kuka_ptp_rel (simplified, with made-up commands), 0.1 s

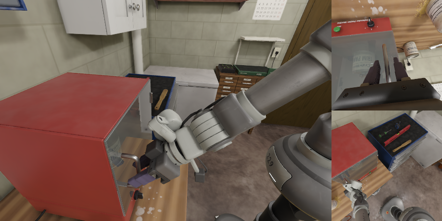R joints -50 44 -33 109 -16 -13 43, 614 218 254, 72 10 -69, -14 99 0, 39. Torso joints 437. Camera 506 441 597, 15 -83 -53, -98 -19 2

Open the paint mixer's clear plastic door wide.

PTP_REL {A1 -0.35, A2 0.21, A3 -0.44, A4 0.18, A5 0.38, A6 -0.63, A7 -0.02}
GRIP(0.0)
